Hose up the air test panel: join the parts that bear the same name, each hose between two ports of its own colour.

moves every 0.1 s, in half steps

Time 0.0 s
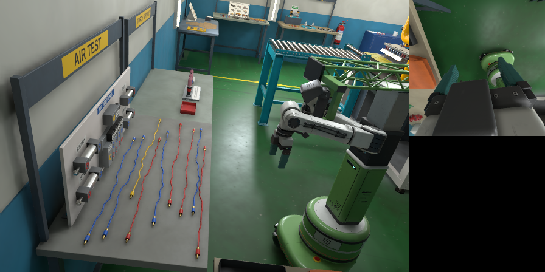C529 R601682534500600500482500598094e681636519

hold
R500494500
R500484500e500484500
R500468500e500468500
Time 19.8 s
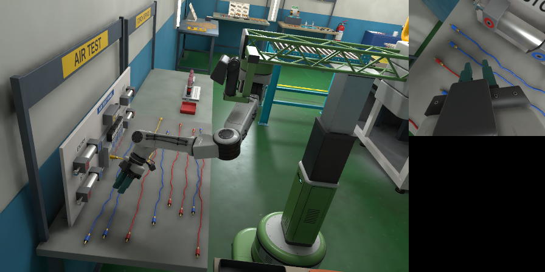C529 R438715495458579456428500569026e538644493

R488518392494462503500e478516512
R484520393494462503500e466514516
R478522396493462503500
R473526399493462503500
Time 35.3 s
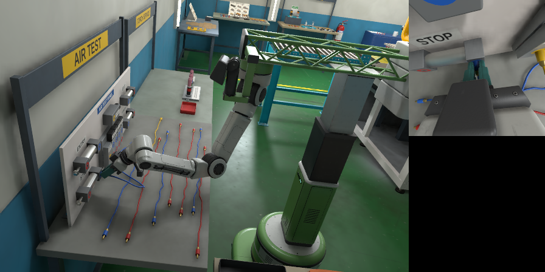C529 R417715522430571502503500600013e534701540

R508500500502500498513
hold
hold
hold
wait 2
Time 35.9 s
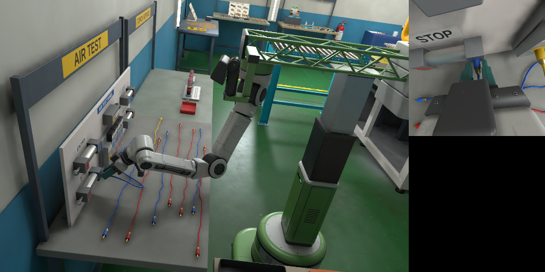C529 R418715522430571503503500600026e535701540

hold
hold
R504496499
R508492499
R514482497500496500500e509502494
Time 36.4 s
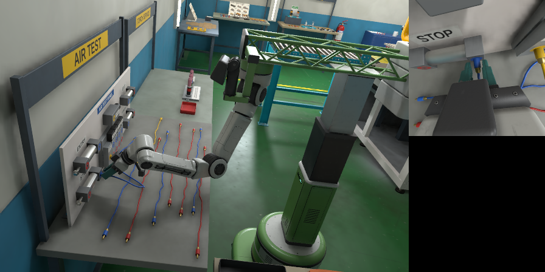C529 R418714522430572503503500600026e535701540

R519470494500492500500
R520464486500484498500
R516464477499474494500
R509472464501464494500
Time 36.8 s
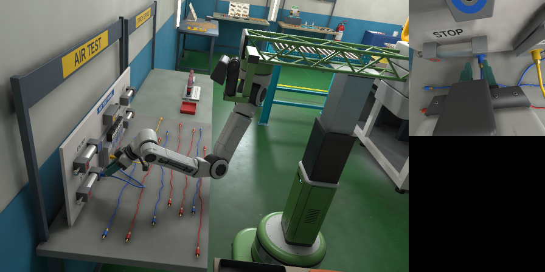C529 R422708519432573494492500600026e536701539

R510484453501460494500
R512498447501460494500
R514510442501462494500
R513518439503462493500
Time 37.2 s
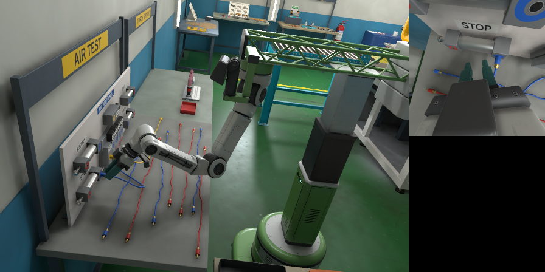C529 R424707508439576477464500593026e534700538

R515522438503460493500
R515522438503460493500
R515522440503460493500
R517522440503460495500
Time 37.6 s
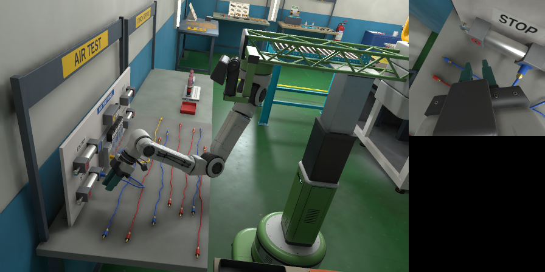C529 R427712495452579463439500579026e531698537

R518524442503460495500
R516524442503460495500
R516522442503460495500e480476481
R516522442505462495500
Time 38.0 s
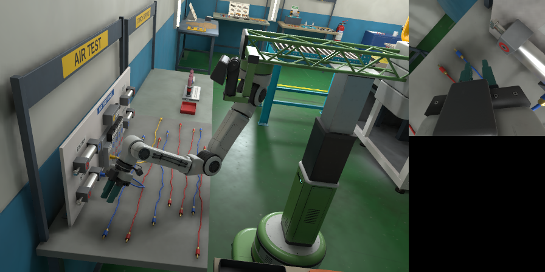C529 R430717483467582453419500558026e527694535

R518522442506462497500
R516524444506460497500
R516524446506460497500
R515524452506462497500
